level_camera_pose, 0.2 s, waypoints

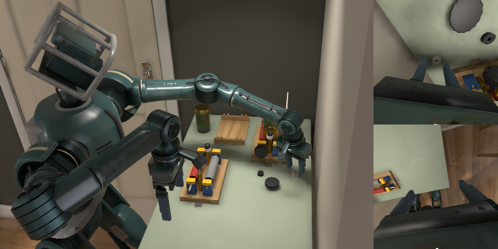R -96 687 762, 0 100 -1, -23 -1 -97, 110. L 292 921 1135, 14 98 13, -67 0 74, 40. Base. Camera 957, -5 53 85, 100 9 0
R476672441500600499477499403110 L573730534514598513433500574040 B500500500

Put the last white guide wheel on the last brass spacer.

R476672440500600500477500403110 L573735534514598513433500574040
